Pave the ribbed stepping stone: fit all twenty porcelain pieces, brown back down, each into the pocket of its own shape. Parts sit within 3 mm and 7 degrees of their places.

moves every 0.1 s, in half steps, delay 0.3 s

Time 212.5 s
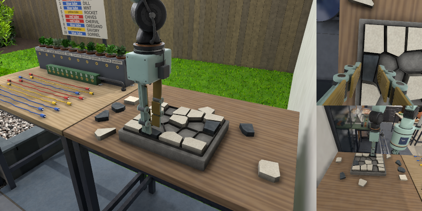C527 R493591411500600500555500584051e443400398

R411510585500462503500
R410514586500462503500
R409518584500462503500
R409518584503462503500
R412522583503462503500
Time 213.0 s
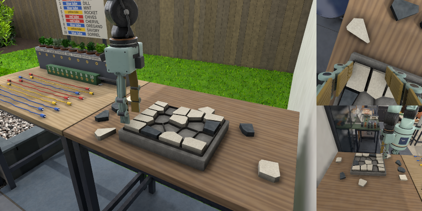C527 R470592433501600499524501597079e433397417

R412524580502464504500
R421524572502468504500
R437524559502474504500
R457524540502482504500
R476520524503490503500
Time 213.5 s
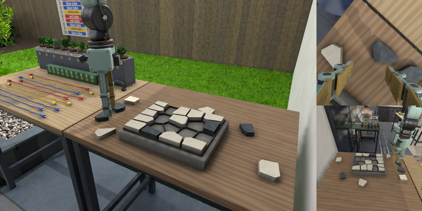C527 R447598455501600499490502600079e423399438

R490512510
hold
hold
hold
R501512498502490501500
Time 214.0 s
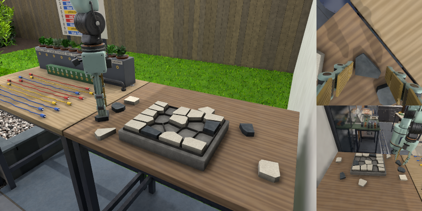C527 R440602461501600499481501598079e421402445

R504524495502484501500
R504524495500488500500
R501514498500496500477
R499506502
R500504500
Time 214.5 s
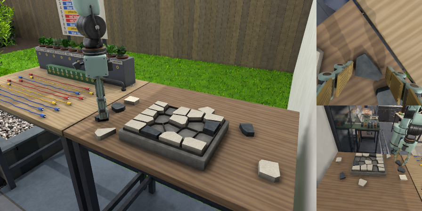C527 R441606460500600500473500596079e424405446

hold
hold
hold
R504488498500498500500
R512472494500496500500
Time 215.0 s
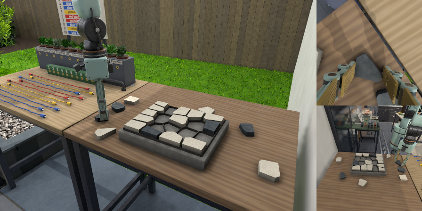C527 R441607460500600500473500596066e425406446

R529456483500492500500
R551448472500488500500
R574450457499482502500
R587456450498478499500
R596464444498476499500
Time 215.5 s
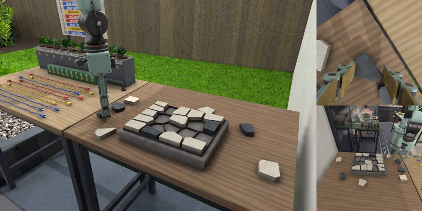C527 R447598457500600501467499594065e423400438

R599468444498476499500
R601476442498474496500
R599482444498474496500
R601484442498474496500
R602488441498474496500
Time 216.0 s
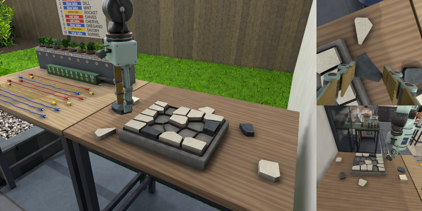C527 R472589442498600501446498584065e431396419

R601494442498474496500
R599498444498474496500
R590506449498478496500
R572514458498482496500
R548518472497488495500
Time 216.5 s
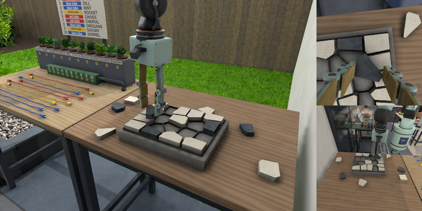C527 R500586426497600501427497568065e442401405

R527520486497494495500
R509512495
hold
hold
hold
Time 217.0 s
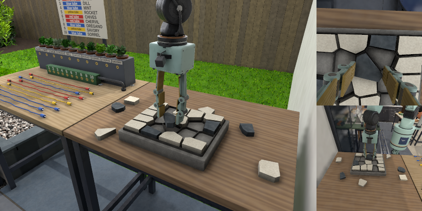C527 R511589419499600500420499561065e449407401

hold
R499516502
R502528501500498500500
R502530501
R500520500
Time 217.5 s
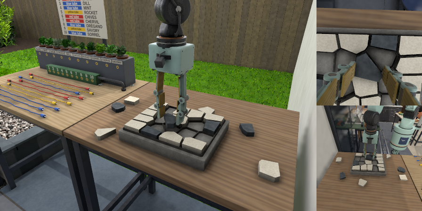C527 R511590419499600500420500561065e450407402

R500512500
R500508500500500500510
R500504500500500500508
hold
hold
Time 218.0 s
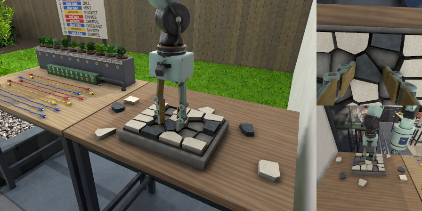C527 R511596420499600500420500560065e453411403

hold
hold
R500482500
R494464501500500500490
R473448501500502500500
R449446505
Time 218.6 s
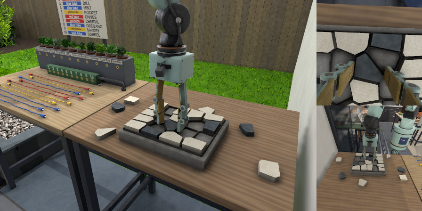C527 R511596420499600500420500560074e452410403

R417458510500504500500
R393476511499506502500
R385496512500506503500
R382508513500506503500
R382518513500506503500
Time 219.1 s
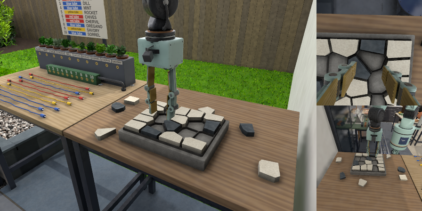C527 R498584421501600500422501562064e438396403

R385526512499506504500
R389536510499504504500
R393546511501504506500
R411550508501504506500
R435554504499504504500
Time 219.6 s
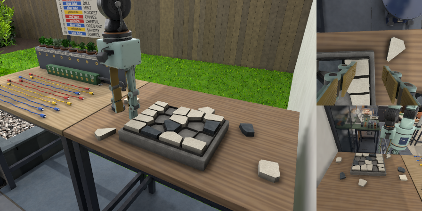C527 R466588425502600500425502566064e429392411

R463546504
R483532502
R497516497
hold
R500502500
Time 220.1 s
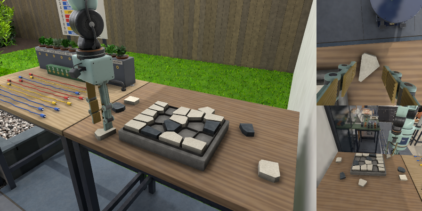C527 R447601427501600500427500568064e434399420

hold
hold
R498508499
R498518499
R501518498
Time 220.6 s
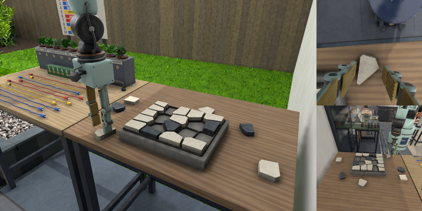C527 R447602427500600500427500569064e435400421

R500512500
hold
R500502500
hold
R500500500500498500476
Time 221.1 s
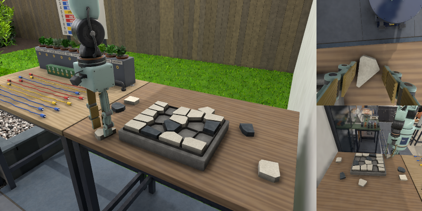C527 R447606426500600500427500569064e438403422

hold
hold
hold
hold
hold
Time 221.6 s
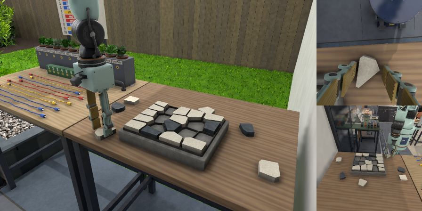C527 R447606426500600500427500568059e438403422

hold
hold
R501484498
R504466498500504500500
R517442498500516500500
R538426497500530500500
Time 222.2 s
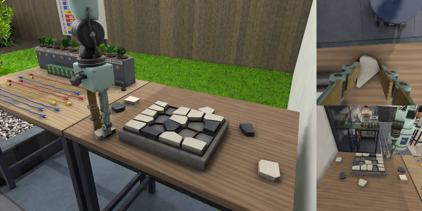C527 R447605426500600500427500568050e437402421

R568424493500552500500
R593436490500574500500
R608456487500588500500
R615470488498592499500
R617486486500592497500
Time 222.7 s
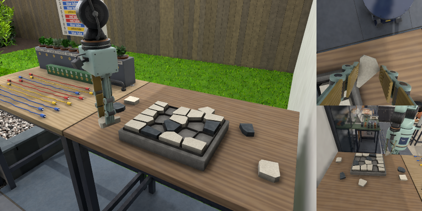C527 R458588425500600500451500587050e428390410

R617496486498590496500
R605510487499584494500
R590522490499572494500
R563526492499550494500
R535526495499528494500
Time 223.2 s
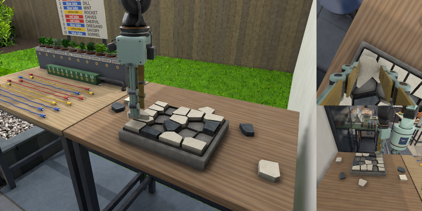C527 R489582421497600500535501594050e438396403

R513520500499512494500
hold
hold
hold
R499514502
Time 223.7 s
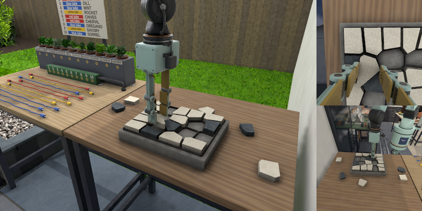C527 R501588420500600501564500577050e444402402

R499528502
R499528502
R499518502500500500510
R499506502500500500508
hold
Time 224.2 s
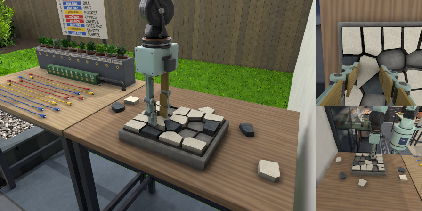C527 R501592420500600500564500577050e447405403

hold
hold
hold
R505484504500500500509
R512468510500502500500
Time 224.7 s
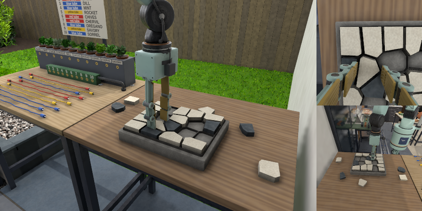C527 R500594421500600500564500577058e447405404

R533460526500504500500
R558466547500506500500
R577478564499508502500
R586488575500510500500
R592500580501510498500
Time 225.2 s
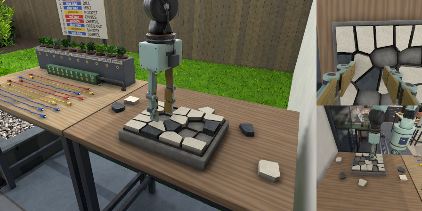C527 R507586426500600500566500575067e445404405

R592510580501510498500
R594520578503510497500
R592526580501510496500
R591536576502510494500
R586544575502508494500
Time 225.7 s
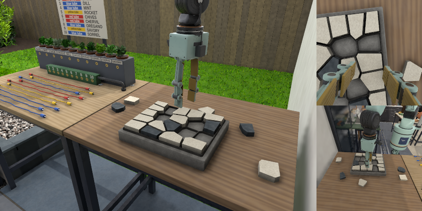C527 R532586447498600499572502569067e455419417

R572552561504506495500
R555554547504506495500
R534548528
R516536513
R505518504
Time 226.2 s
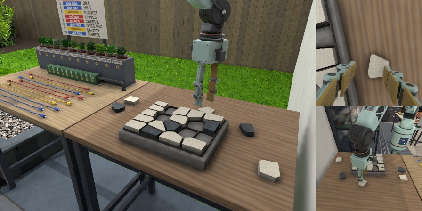C527 R552597464497600498577503563067e467444427

R502506501
hold
hold
R500510500501500498500
R500518500
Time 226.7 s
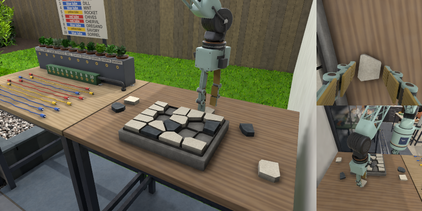C527 R554602466499600500578501563067e468447428

R501518498
R501512498
R500506500
hold
hold
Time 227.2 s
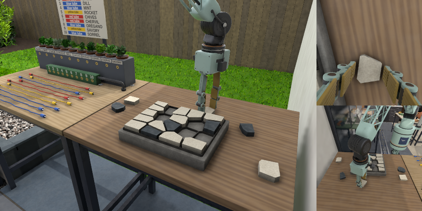C527 R554605466500600500578500563067e469449428

R500500500498502499477
R500500500
R500500500500500500500
hold
R500500500
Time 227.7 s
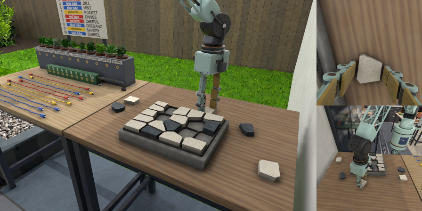C527 R554606466500600500578500562057e469449428

hold
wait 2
R498484499500498500500
R497466495500492500500
R491440480500472500500
R485428465500452503500
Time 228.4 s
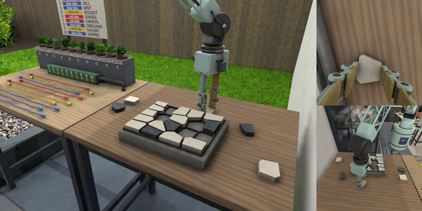C527 R554606466500600500578500563054e468448428

R479434452500438503500
R477452448499430502500
R476466447497426503500
R477470448497426503500
R477478446497426503500
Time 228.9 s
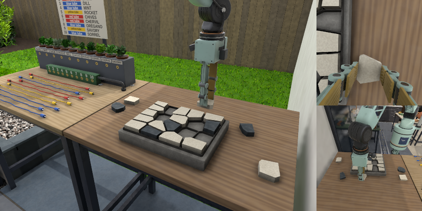C527 R550590457501600501547499588054e462432421

R476484447499424502500
R477488448499426502500
R477490448499426502500
R476496447499426502500
R476500447499426502500
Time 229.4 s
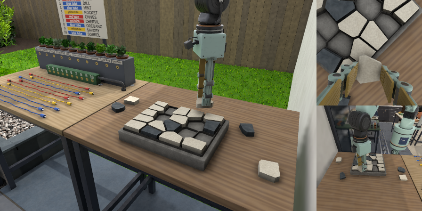C527 R544584443501600501477499597054e458422412

R476504447497426500500
R477512448497428500500
R480516455499436502500
R487522469499456502500
R493520484499476502500
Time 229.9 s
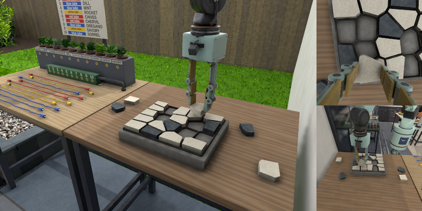C527 R537584429501600501419500559054e457416404

R497512495497490500500
hold
hold
hold
R500514500
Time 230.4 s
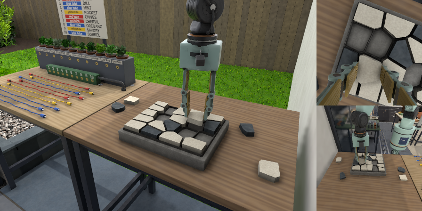C527 R535589423500600500405500532054e458417402

R500526500
R500526500
R500516500500500500510
R500506500500500500507
hold
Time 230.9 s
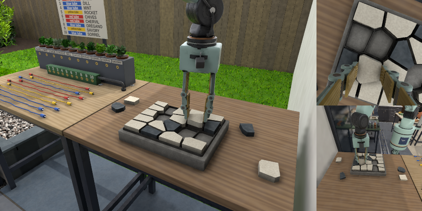C527 R535592423499600500405499532054e460420403

hold
hold
hold
R507488501500506500515
R519478502500514500500
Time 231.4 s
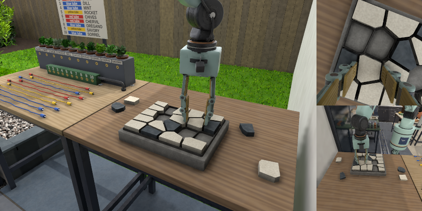C527 R535594423499600500405499532061e460420403

R543476504500532500500
R569482507500552500500
R589494510500566500500
R601504512501574498500
R604516512500576497500
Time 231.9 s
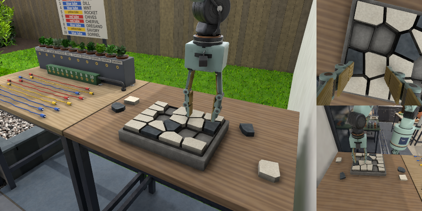C527 R544589424499600500416499554076e462422402

R603522509500576497500
R602528510500576497500
R599534511499572494500
R585540509499562494500
R566542507501548493500
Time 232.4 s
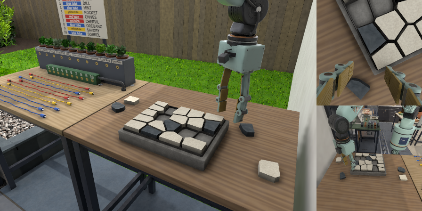C527 R571592427497600500472499596076e476446403

R543538504501530493500
R520528504502514494500
R507514503
R503506500
R500500500500500497500
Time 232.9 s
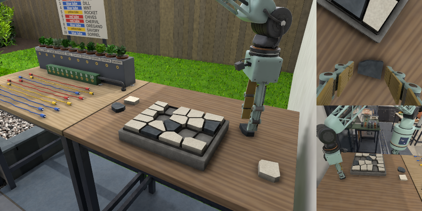C527 R586601428498600500511500599076e484466404

hold
hold
R500512500
R500524500
R500526500
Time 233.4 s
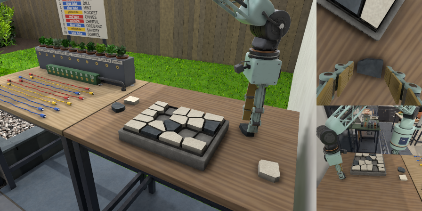C527 R586602428500600500512500599076e483465404

R500514500500500500477
R499506502
hold
R500502500
hold
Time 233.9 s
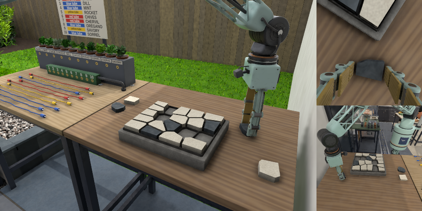C527 R586607428500600500512500599063e484468404

hold
R500488500
R496472502
R482448506500502500500
R464434512500506500500
R438432519499510502500
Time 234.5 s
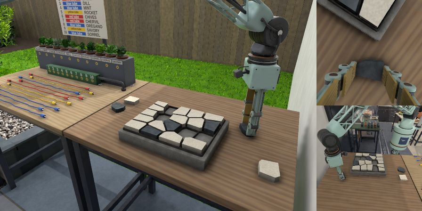C527 R586604429500600500512500599062e484466404

R415442526499514502500
R401458530499516504500
R394468533499518504500
R394480533499518507500
R391484533499518507500
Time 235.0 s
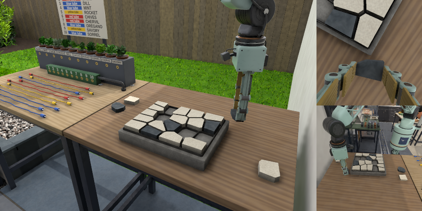C527 R568589434503600500522499598062e471439407

R393492534501518506500
R393496534501518506500
R393500534499518504500
R394506533499518504500
R406510530501516506500
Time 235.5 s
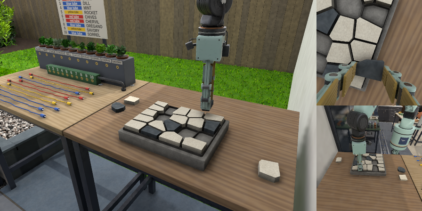C527 R542586443502600501537499593062e456420414

R423514525501512506500
R448516517501508506500
R470514509499504504500
R489508504
R497504500500502503500
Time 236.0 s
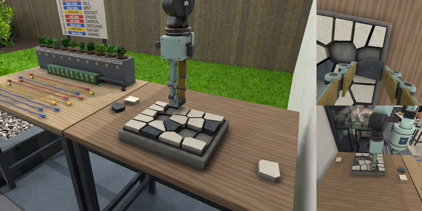C527 R516588451502600500550499586062e447412420

hold
hold
R502512501
R502526501
R502530501
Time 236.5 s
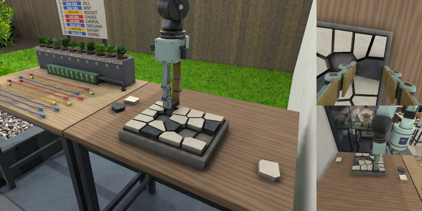C527 R514590451500600500551500586062e448413421

R499522502
R497512500501500498500
R498508499501500498510
R501502498500500500508
R500500500
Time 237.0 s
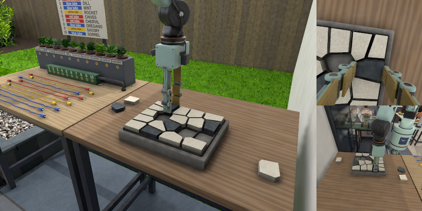C527 R514596452499600500551500586062e450416422

hold
hold
hold
hold
hold
